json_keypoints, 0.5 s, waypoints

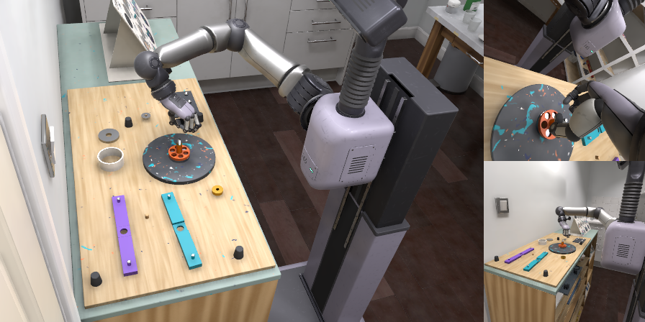R 401 -211 95, 1 0 -100, -75 66 -1, 12, tips 14 22 90, 14 57 92, 5 36 62, -8 34 56. Base. Camera 615 756 898, -28 -69 -67, -95 30 9
{"arm": {"points": [399.8, -211.2, 215.1, 412.4, -221.9, 95.1, 388.6, -200.8, 95.0], "thumb": [14.4, 22.0, 90.2], "index": [14.5, 56.6, 91.8], "middle": [5.3, 36.2, 62.3], "ring": [-8.4, 33.8, 55.5]}, "base": [0.0, 0.0, 0.000]}

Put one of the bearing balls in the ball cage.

{"arm": {"points": [375.2, -272.0, 201.4, 376.8, -287.4, 81.4, 374.9, -255.7, 81.5], "thumb": [14.5, 21.8, 90.2], "index": [14.4, 55.8, 91.7], "middle": [5.2, 36.5, 62.7], "ring": [-8.4, 33.8, 55.6]}, "base": [0.3, 0.3, 0.000]}
